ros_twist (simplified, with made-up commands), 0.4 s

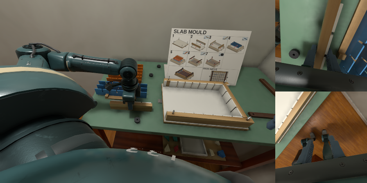R 428 -146 210, 0 0 -100, 0 -100 0, 41. L 336 301 34, 0 0 -100, 82 58 0, 25. Base. Head 40 46. Camera 91 52 485, 53 45 -72, 64 -77 0

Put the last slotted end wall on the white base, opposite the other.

right_twist: {linear: {x: 0.000, y: 0.000, z: 0.000}, angular: {x: 0.00, y: 0.00, z: 0.00}}
right_gripper: {position: 0.041}
left_twist: {linear: {x: 0.000, y: 0.000, z: 0.024}, angular: {x: 0.00, y: 0.00, z: 0.00}}
left_gripper: {position: 0.000}
cmd_vel: {linear: {x: 0.000, y: 0.000}, angular: {z: 0.000}}
head: {pan: 0.00, tilt: 0.00}
